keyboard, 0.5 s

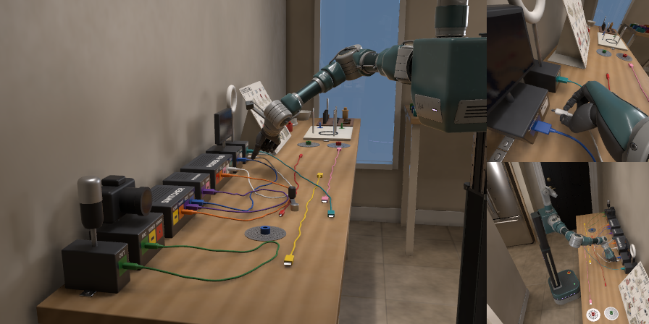R 33 400 1823, -47 87 14, 29 1 96, 1, tips 16 35 124, 16 57 125, 7 45 63, -10 43 56, -22 42 51. Base. Camera 454, 0 23 97, 100 2 0

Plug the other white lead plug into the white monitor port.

> a15 r2 w5 x1
